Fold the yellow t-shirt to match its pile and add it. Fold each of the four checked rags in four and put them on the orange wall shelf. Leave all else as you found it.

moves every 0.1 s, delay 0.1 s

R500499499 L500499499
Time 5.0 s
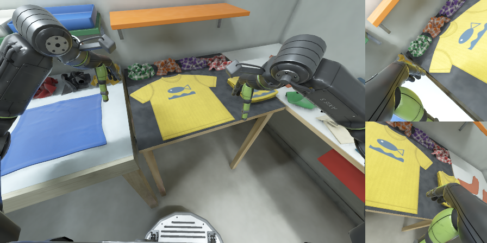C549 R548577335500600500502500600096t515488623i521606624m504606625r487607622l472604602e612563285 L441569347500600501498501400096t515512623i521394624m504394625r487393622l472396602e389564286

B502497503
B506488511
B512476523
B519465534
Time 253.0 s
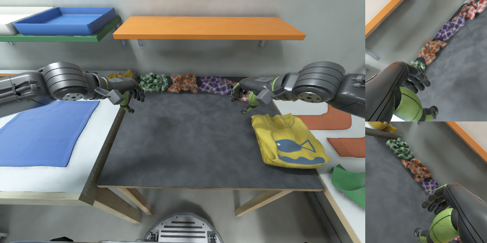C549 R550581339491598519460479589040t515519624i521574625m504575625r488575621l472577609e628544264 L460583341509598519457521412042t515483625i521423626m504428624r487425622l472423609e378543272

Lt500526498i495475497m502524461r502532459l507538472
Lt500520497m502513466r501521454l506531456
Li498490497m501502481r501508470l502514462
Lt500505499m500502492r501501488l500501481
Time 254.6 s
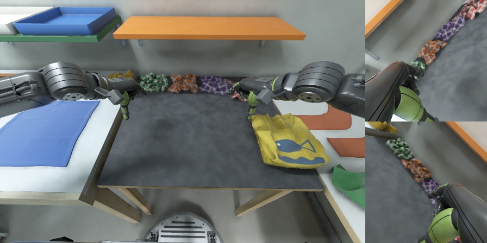C549 R550581339491598519460479589071t515488623i515605623m506544576r490539570l479538563e628544264 L460583341509598519457521412072t515512623i515395624m506457575r490460566l478461560e378543272

Rr500500498l501500498
hold
Rr500500498l500500498
hold
hold
Rr500501499l500501499
hold
Rr500501499
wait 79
R496504504501499500500t500504501i500493502 L503503504501501501500t500494501i500504501
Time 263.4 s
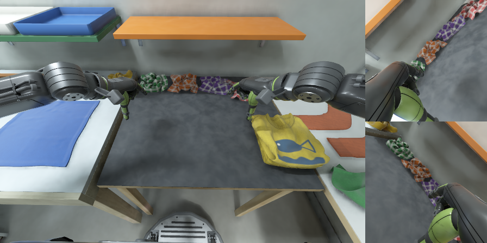C549 R550581339491598519460479589072t515488623i515605623m506544574r490540566l479539560e628544264 L460583341509598519457521412072t515512623i515395624m506457575r490460566l478461560e378543272

R492509511501498499500t500512501i500481502 L506508511501503501500t500486502i500511502
R488515518501496498500t500512501 L510514518502505502500t500485501i500512501
R484518523502495498500t500513500i500488500 L512518523503507502500i499513500
R483519525503495498500t500512500i500489500 L513518524503507503500i499511500
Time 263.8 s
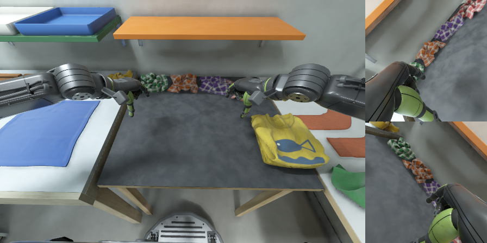C549 R546586345492598520456479587051t515499624i515587625m506544574r490540566l479539560e624546272 L463587347508598520451522415053t515500625i515407626m506457575r490460566l478461560e382544279

R484518524503495498500t500513500i500488500 L513517524503507503500i500512500
R485517523503495498500t500513500i500488500 L513516523504507503500t500498498i500512500
R485516523503495498500t500511500i500495500 L512515523504507502500t500491500i500511500
R485515524503495497500t500510500i500495500 L511513524504507502500t500488500i500505500e516503517
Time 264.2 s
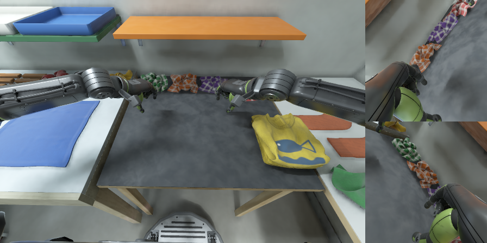C549 R539594356494597523449477583029t515515624i515574626m506544574r490540566l479539560e617549281 L469595358506597524442523422040t515494624i515422625m506457575r490460566l478461560e388547287

R485513524503495498500t500499500i500496500 L511512525503507503500t500489500i500506500e517500517
R486512524503495498500t501503499i501490498m500500498r500500498l500500498e482502519 L511511524503507503500t500490500e517501516
R488511524503495498500t500501500i500498500m500500501r500500499l501500500 L510510523503507502500t500501500i500503500
R488508524502496498500t500507499i500495499m500500499l500500499 L509508524503507503500t501496499i501508499m500500498r500500499l501500499
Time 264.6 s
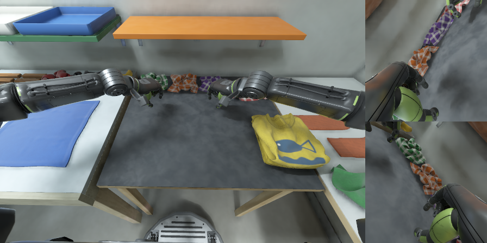C549 R533601366495596526441476578020t515520624i516567625m506544573r490540565l478539559e609550289 L473601369505596527433523430023t515481625i515428626m506457575r490460566l478461560e396548293

R488508523501497497500t499503501i499504501m500500501r500500501l500500501 L509507525503506504500t500499500i500502500m500499500r500501500l501500500
R488507523501497497500t500503500i500498500 L509506524503506504500t500493499i500506499m500500499r500500499l500500499
R488507523501497497500t500499500i500503500 L509506523502506504500t500496500i500497500m500500501r500500501l500500501
R489506524500498496500i500502500 L508505524502506504500
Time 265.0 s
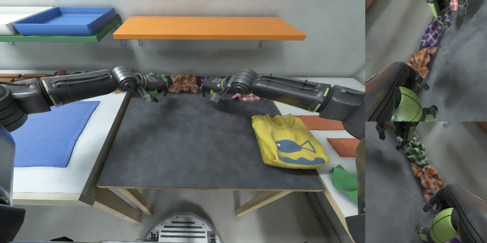C549 R527605378499596527436478574016t515524624i516568625m506543574r490540566l478539559e600552296 L478605381502595530424521438017t515477624i515433625m506457574r490460565l479461559e405549300

R489505524500498496500t500499500 L508505524502506504500
R489505523501497497500 L507505524502505504500
R490505523501497497500e472502513 L507504524502506504500
R491503523500498496500 L507502524503506505500l500500499
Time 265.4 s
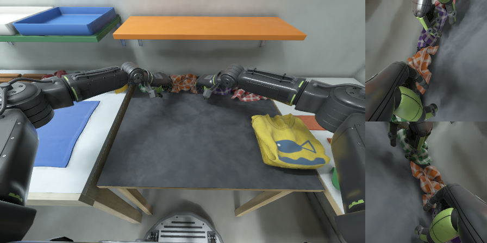C549 R523608389503596527432482571019t515523624i515570625m506544574r490540566l478539559e588553302 L481608392499595532418518446018t515476624i516430625m506457574r490460566l479461560e416554305

R492502523500498496500 L507502523503506505500
R493502518500498497500 L505501518502505503500
R495500512 L503500512501503502500
R498498505501499499500 L502499505
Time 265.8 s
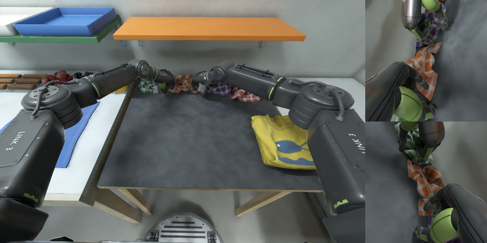C549 R520610397506596526429486569019t515523624i515570625m506544574r490540566l478539559e577555306 L483609401497594534414515452018t515476624i516430625m506457574r490460566l478461559e427558308

hold
L500498499
hold
hold
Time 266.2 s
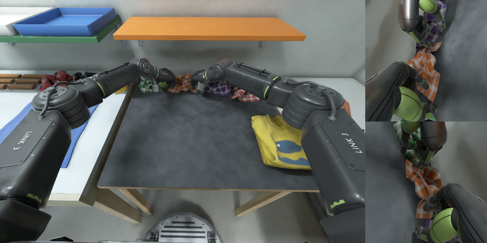C549 R520609398507596527429486569019t515523624i515570625m506544574r490540566l478539559e576555306 L483609402496594535413514452018t515476624i516430625m506457574r490460566l478461559e428558309

R496503502498502496500 L502502502500501505500
R493506505497503492500 L504504505499502508500
R493506505497502492500 L505505504498503508500
R497505502497502493500 L502505501498502507500
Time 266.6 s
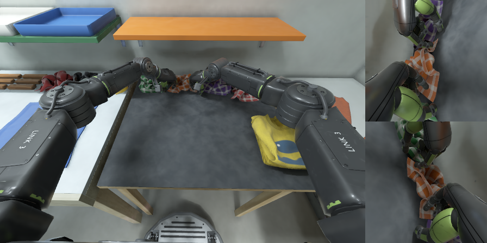C549 R518612400516596523430494571019t515523624i515570625m506544574r490540566l478539559e568555308 L484611403489594533411506454018t515476624i516430625m506457574r490460566l478461559e436558310

R498504499 L501504499
R499504498 L500502499
R500504498 L500502499
L500502499500500501500t500501500
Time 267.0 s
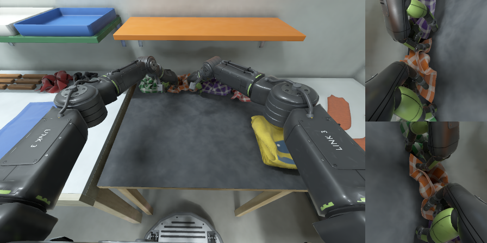C549 R518612401519596522431497572019t513523624i515570625m506544574r490540566l478539559e564556309 L484612404486593533411502455018t515476624i516430625m506457574r490460566l478461559e440558311

Rt502500501
R500504499500500500500t503500501 L500502499
Rt502505500i499496500 Lt500497500i499504500
R500504500t502506500 L500502499
